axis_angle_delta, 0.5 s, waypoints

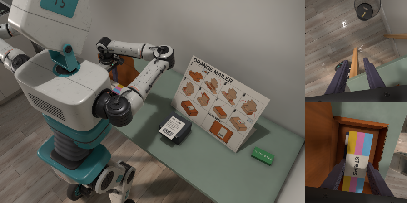R 333 42 105, 0 0 -100, -100 10 0, 55. L 345 374 118, 0 0 -100, 90 -44 0, 40. Base. Camera -376 -634 1062, 56 33 -76, 50 -86 -1

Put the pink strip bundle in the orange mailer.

right position: 0.1 0.0 -6.8; gripper: 4.2
left position: 0.0 0.0 0.0
base: 0.0 0.0 0.0
